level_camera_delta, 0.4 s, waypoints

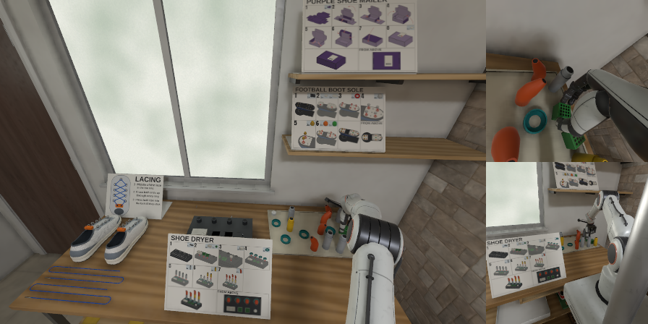R 587 801 736, 0 100 0, 74 0 67, 42, tips 21 32 177, 33 89 178, 9 100 178, -14 58 94, -30 56 84. Base. Camera 854, 0 46 89, 100 0 0

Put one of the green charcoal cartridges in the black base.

R500487500500500500482t501516497i499491498m500492498r500500493l501501493 B500500500
